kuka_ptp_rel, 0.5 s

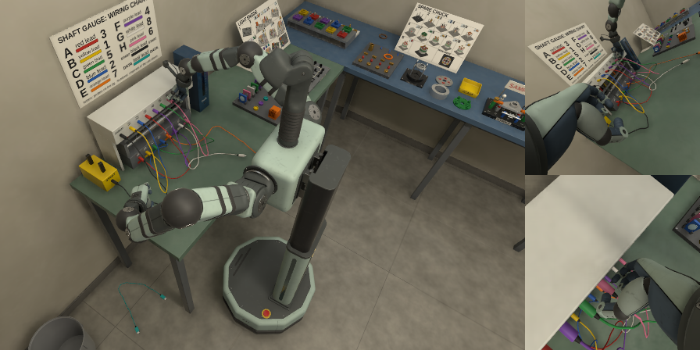R joints 130 2 8 73 5 -38 99, 658 -148 1084, 35 64 -68, 6 -74 -67, 14, tips 14 21 90, 14 58 91, 5 36 62, -8 33 55. L joints 170 44 -38 119 -38 -36 -70, 394 302 1102, 5 -41 -91, -67 66 -34, 14, tips 14 -21 90, 14 -58 91, 6 -37 62, -8 -34 55. Torso joints 807. Base. Camera -178 748 2106, 23 -57 -79, -88 -47 8

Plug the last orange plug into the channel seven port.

R: PTP_REL {A1 10.24, A2 2.10, A3 -1.14, A4 16.67, A5 -1.01, A6 6.19, A7 -4.57}
L: PTP_REL {A1 -0.12, A2 0.08, A3 0.14, A4 -0.15, A5 0.03, A6 -0.04, A7 0.07}
L: GRIP(13.4)
